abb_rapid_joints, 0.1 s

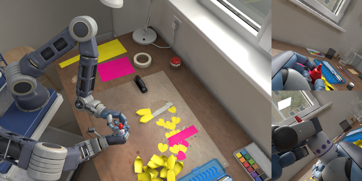R joints 10 72 32 119 -35 -83 57, 690 145 859, 24 97 2, 96 -24 11, 0, tips 11 46 94, 17 31 64, 5 29 62, -7 24 57. L joints 43 55 41 143 162 79 -133, 681 89 915, 66 -73 -20, -75 -66 -4, 0, tips 14 -29 87, 15 -52 97, 6 -32 59, -8 -34 48. Torso joints 485. Camera 887 -334 1794, -19 58 -79, 95 31 0
T_ROB_R: MoveAbsJ [9.5,71.6,32.2,118.5,-35.0,-82.5,57.1], vmax, fine, tool0;
T_ROB_R: g_MoveTo 0.0;
T_ROB_R: Set_thumb [10.7,46.3,94.4];
T_ROB_R: Set_index [17.0,30.7,64.3];
T_ROB_R: Set_middle [4.7,28.8,62.3];
T_ROB_R: Set_ring [-7.4,24.0,56.8];
T_ROB_L: MoveAbsJ [42.8,55.0,41.1,142.8,162.1,78.7,-133.1], vmax, fine, tool0;
T_ROB_L: g_MoveTo 0.4;
T_ROB_L: Set_thumb [13.7,-29.1,87.3];
T_ROB_L: Set_index [15.3,-52.1,97.3];
T_ROB_L: Set_middle [5.7,-31.9,59.0];
T_ROB_L: Set_ring [-8.5,-34.4,47.7];
Set_torso [484.6];

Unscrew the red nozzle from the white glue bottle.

T_ROB_R: MoveAbsJ [9.5,71.8,32.4,118.8,-34.1,-83.0,56.8], vmax, fine, tool0;
T_ROB_R: Set_thumb [14.3,63.2,84.1];
T_ROB_R: Set_index [16.5,28.6,57.5];
T_ROB_R: Set_middle [5.0,28.5,56.6];
T_ROB_R: Set_ring [-7.6,25.5,54.7];
T_ROB_L: MoveAbsJ [42.5,55.4,41.4,143.0,163.5,79.9,-133.1], vmax, fine, tool0;
T_ROB_L: g_MoveTo 0.0;
T_ROB_L: Set_thumb [16.3,-43.3,80.4];
T_ROB_L: Set_index [18.7,-33.6,80.2];
T_ROB_L: Set_middle [2.7,-28.9,61.0];
T_ROB_L: Set_ring [-8.4,-34.6,48.3];
